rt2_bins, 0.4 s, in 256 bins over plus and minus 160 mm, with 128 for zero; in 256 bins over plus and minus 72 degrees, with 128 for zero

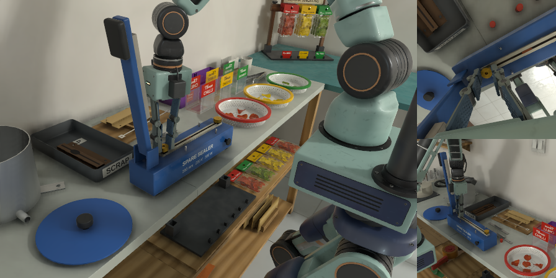R 411 182 888, 0 5 -100, -28 -96 -5, 23. Base. Camera -65 735 1307, 47 -74 -49, -82 -57 7

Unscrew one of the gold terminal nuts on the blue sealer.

0 128 128 128 126 124 211 220 128 128 128
